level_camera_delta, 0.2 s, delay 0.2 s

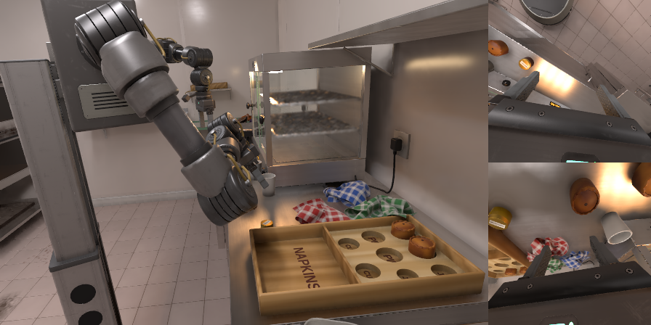R 29 343 895, 49 86 12, -25 0 97, 75. L -179 231 1284, 0 100 0, -43 0 90, 110. Base. Camera 456, -2 30 95, 100 7 0

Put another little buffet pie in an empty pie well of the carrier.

R460540535501497500500 L500500500 B500500500
